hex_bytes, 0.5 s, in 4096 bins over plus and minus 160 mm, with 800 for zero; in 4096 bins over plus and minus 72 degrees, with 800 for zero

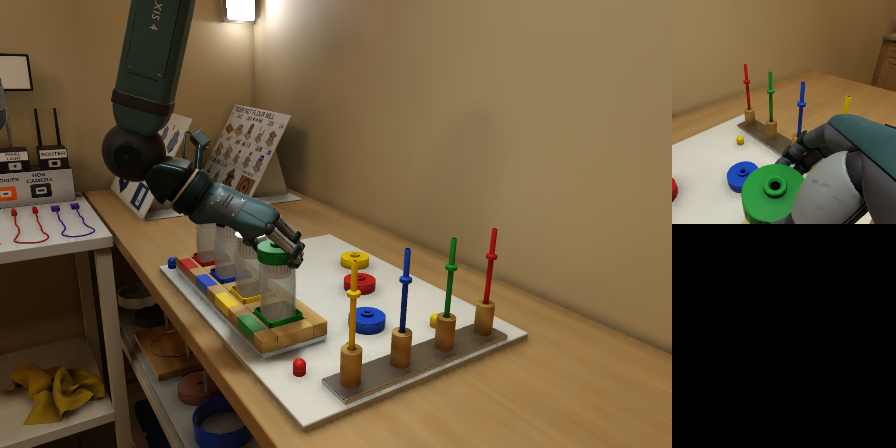R -81 264 717, 34 77 53, 84 0 -54, 53, tips 14 12 124, 22 80 125, 3 80 124. Base. Camera 418, 1 30 96, 100 -2 0

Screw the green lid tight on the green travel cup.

8247F381490D5955FC4F380377180780687F80680486D7FF800800800
